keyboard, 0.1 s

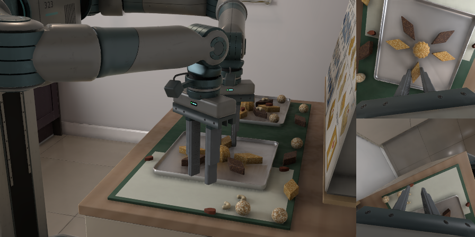R 50 424 853, 1 100 0, -64 0 77, 38. L 130 489 1175, 0 100 0, -100 0 -8, 29. Base. Camera 518, 0 34 94, 100 0 0

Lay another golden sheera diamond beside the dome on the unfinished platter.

L> f1 z15
